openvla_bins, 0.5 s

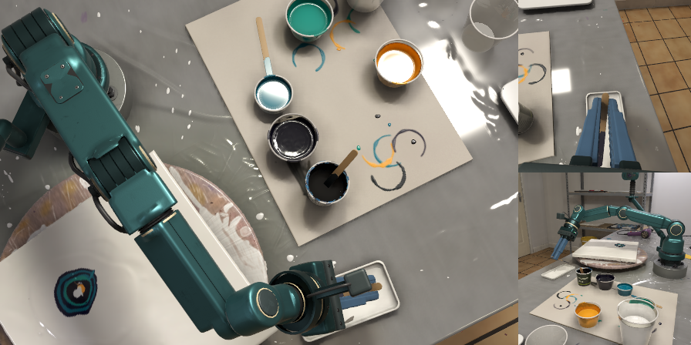R 144 154 770, 65 6 76, 18 96 -23, 9. Camera 873, 0 -23 -97

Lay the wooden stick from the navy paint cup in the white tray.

129 135 148 128 130 129 21
